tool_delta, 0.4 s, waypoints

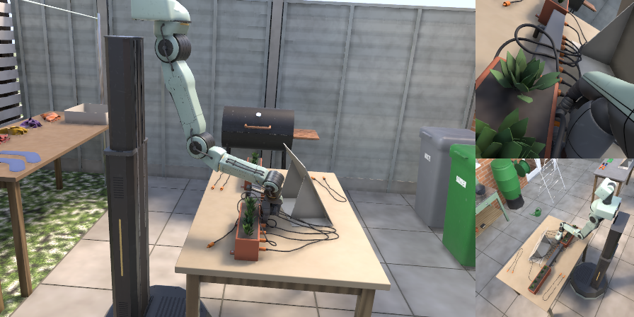R 165 778 1595, -11 99 -3, 30 6 95, 0, tips 21 42 128, 25 68 131, 8 54 77, -13 51 68. Base. Camera 803, 1 30 96, 100 -5 0

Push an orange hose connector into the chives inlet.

R513496503499499507500t505523487i505478485m500500499r500500499 B500500500
